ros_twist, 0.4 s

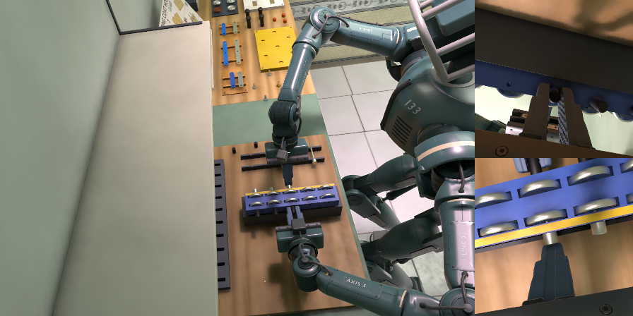R 420 147 89, -6 34 -94, 99 17 0, 0. L 403 245 86, 16 -93 -32, 99 17 -1, 12. Base. Camera 397 778 969, 15 -62 -77, -99 -11 -11

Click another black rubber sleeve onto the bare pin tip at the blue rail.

right_twist: {linear: {x: 0.011, y: -0.026, z: -0.001}, angular: {x: -0.06, y: 0.01, z: -0.02}}
right_gripper: {position: 0.000}
left_twist: {linear: {x: 0.000, y: 0.024, z: 0.000}, angular: {x: 0.01, y: 0.00, z: 0.02}}
left_gripper: {position: 0.001}
cmd_vel: {linear: {x: 0.000, y: 0.000}, angular: {z: 0.000}}
